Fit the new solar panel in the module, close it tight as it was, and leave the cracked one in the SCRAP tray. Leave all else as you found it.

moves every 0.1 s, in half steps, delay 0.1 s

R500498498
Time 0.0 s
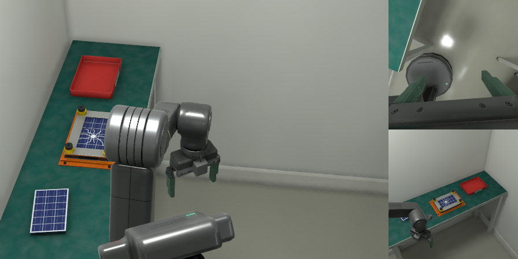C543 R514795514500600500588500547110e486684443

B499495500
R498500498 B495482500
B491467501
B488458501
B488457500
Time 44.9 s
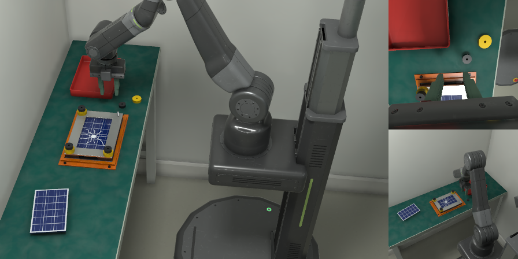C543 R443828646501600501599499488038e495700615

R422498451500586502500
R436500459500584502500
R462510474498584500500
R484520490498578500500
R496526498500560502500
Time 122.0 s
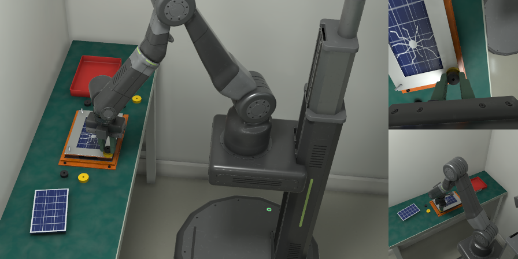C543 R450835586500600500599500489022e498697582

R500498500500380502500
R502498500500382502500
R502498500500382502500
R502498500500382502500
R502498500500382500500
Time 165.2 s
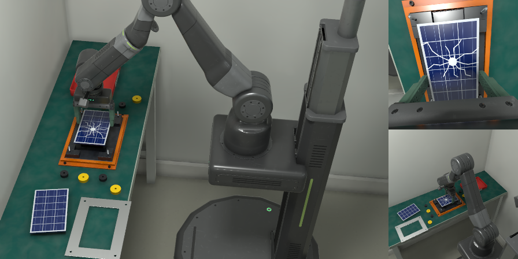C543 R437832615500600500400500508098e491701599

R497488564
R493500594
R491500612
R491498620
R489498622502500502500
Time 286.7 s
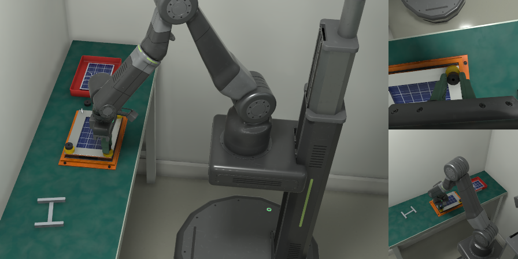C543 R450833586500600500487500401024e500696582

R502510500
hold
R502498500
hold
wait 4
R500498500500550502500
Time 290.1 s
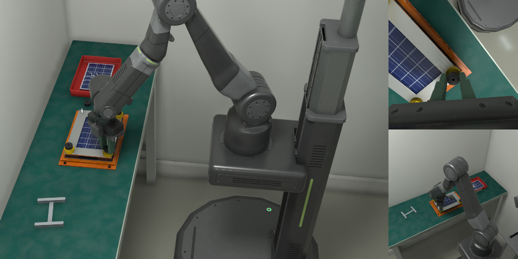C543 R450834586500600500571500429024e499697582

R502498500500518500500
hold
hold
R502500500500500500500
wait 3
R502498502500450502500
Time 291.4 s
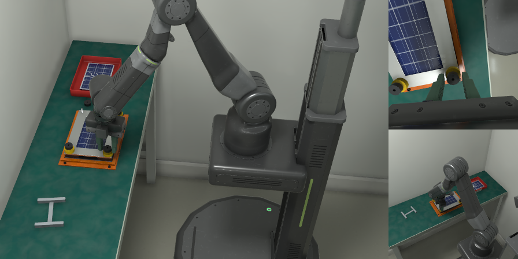C543 R450834586500600499599500490034e499697582

R500498502500382500500
R500498500500382500500
R502498500500382500500
R502498500500382500500
R502498502500380500500
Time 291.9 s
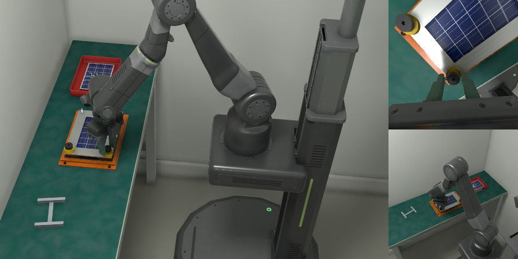C543 R450834586501600500552500585034e499697582

R502500502500380500500
R502500500500382500500
R502498500500382500500
R502498500500382500500
R502498502500382500500
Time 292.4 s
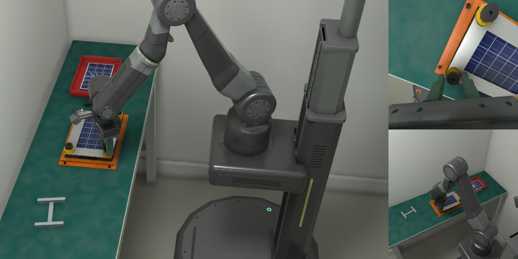C543 R450834586501600500445500584034e498697582

R502498502500382500500
R502498500500382500500
R502500500500382500500
R502500500500382500500
R502498502498382500500
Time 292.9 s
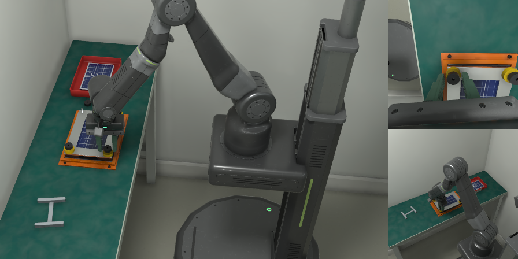C543 R450834586501600501401501487034e499697582

R502498502498382500500
R500498500500382502500
R502498500500388502483
R502498500500420500500
R502500502500456500500
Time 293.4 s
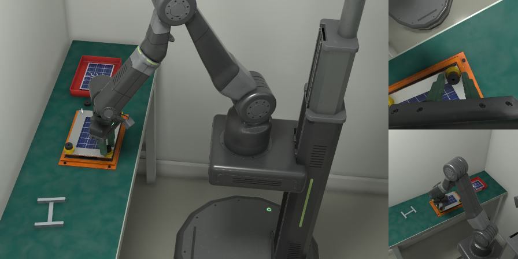C543 R450834586500600500467500406034e499697582

R502500500500482500500
R502498500500494500500
hold
hold
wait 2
R502498502500550500500
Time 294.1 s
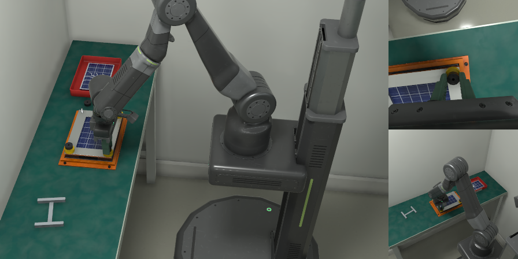C543 R450834586500600500487500401023e499697582

R502498502500600500500
R502498500500618500500
R502498500500618500500
R502498500500618500500
R502498500500618500500
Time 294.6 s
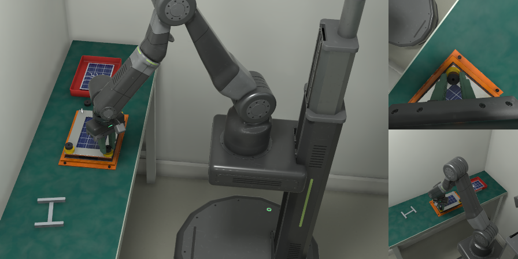C543 R450834586500600500419501442023e499697582

R502498500500618500500
R502498500500620500500
R502498500500620500500
R502498500500618500500
R502498500500618500500
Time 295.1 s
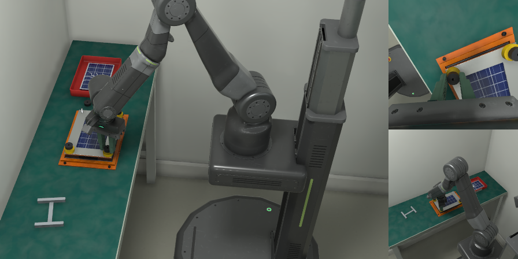C543 R450834586501600500413500548023e499697582

R502498500500618500500
R502498500500618500500
R502498500500618500500
R502498500500618500500
R502500500500618500500
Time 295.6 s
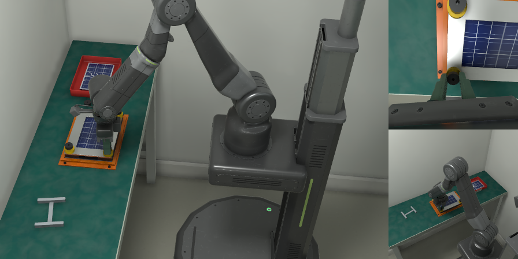C543 R450835586501600500505500600023e499697582

R502498500500620500500
R502498500500620500500
R502498500500618500500
R502498500500618500500
R502498500500618500500
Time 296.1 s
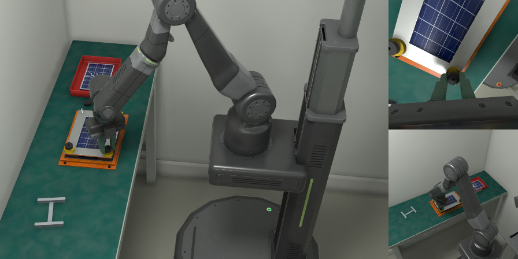C543 R450835586500600499593500538023e499697582

R502498500500618500500
R502498500500618500500
R502498500500612500511
R502498500500580500500
R502498500500544500500
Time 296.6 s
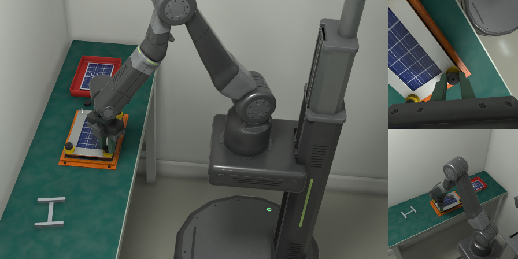C543 R450835586500600500576500435023e499697582

R502498500500520500500
hold
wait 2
R502500502
hold
hold
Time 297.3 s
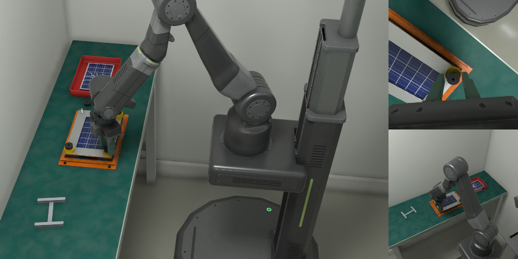C543 R450835586500600500560500420034e499697582

hold
R502498500500450500500
R502498500500400500500
R500498500500382500500
R500498500500382500500
R502500500500382500500
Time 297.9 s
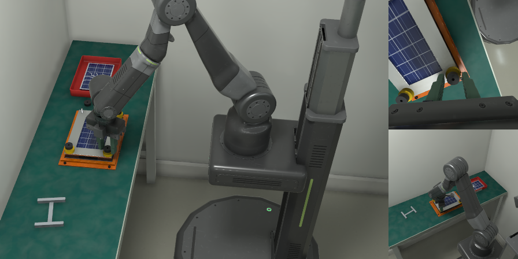C543 R450835586500600500595500468034e499697582

R502500502500382500500
R502498502500382500500
R502498500500382500500
R502498500500382500500
R502498500500382500500
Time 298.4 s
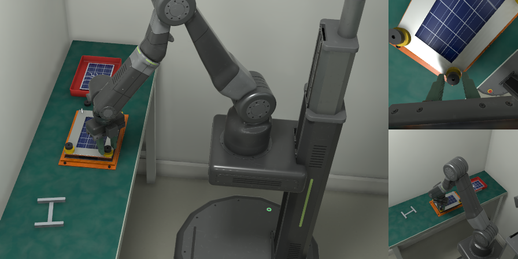C543 R450835586500600500570500571034e499697582

R502498500500382500500
R502498500500382500500
R502500502500380500500
R502500502500380500500
R502498500500382500500
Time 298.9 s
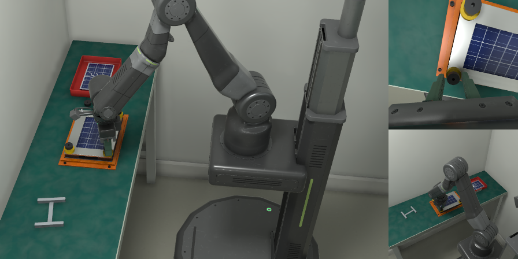C543 R450835586500600500466500594034e499697582

R502498500500382500500
R502498500500382500500
R502498502500382500500
R500498502500382500500
R500500500500382500500
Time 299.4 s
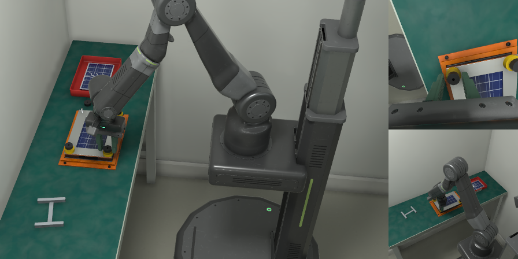C543 R450835586501600500400501510034e499697582

R502500500500382500500
R502498500500382500500
R502498500500382500500
R502498500498388500483
R502498502498420500500
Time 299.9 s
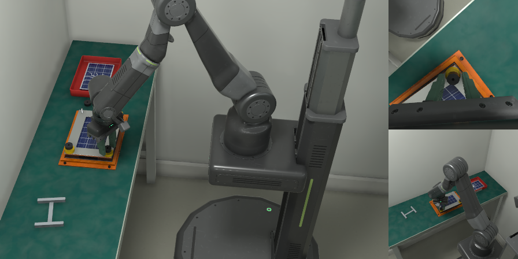C543 R450835586500600501448501415034e498697582

R502498502500456502500
R502500500500482502500
hold
R502498500500500500500
hold
hold
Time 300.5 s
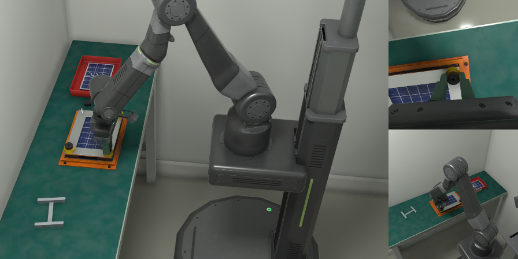C543 R450835586500600500487500401023e499697582

hold
R502498502500550500500
R502500502500600500500
R502500500500616500500
R502500500500618500500
R502500500500618500500
